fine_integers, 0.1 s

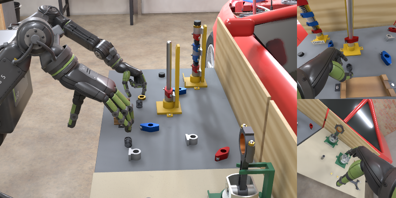R 398 -446 379, 0 0 -100, 100 0 0, 96, tips 15 -12 123, 21 106 124, 4 106 125, -13 107 122, -28 104 102. L 461 324 63, 13 -48 -87, -96 -27 0, 27, tips 15 -17 124, 15 -75 125, 6 -44 75, -10 -40 67, -21 -39 60. Base. Camera 491 -1196 816, 1 89 -46, 100 -2 -2
39761,-44630,37911,-22198,-22195,6,9600,1493,-1202,12307,2112,10563,12425,394,10632,12533,-1255,10667,12163,-2815,10435,10223,46141,32405,6283,22090,-16679,5837,2707,1502,-1747,12430,1516,-7536,12536,634,-4373,7474,-994,-4010,6658,-2095,-3869,5964,0,0,0

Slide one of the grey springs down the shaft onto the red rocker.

39755,-44621,37917,-22200,-22198,5,9600,1492,-1200,12307,2113,10562,12425,393,10631,12533,-1256,10666,12164,-2816,10434,10224,46260,32375,6045,22092,-16686,5832,2711,1506,-1763,12392,1504,-7556,12537,632,-4379,7503,-999,-4014,6677,-2147,-3869,5962,-5,11,1
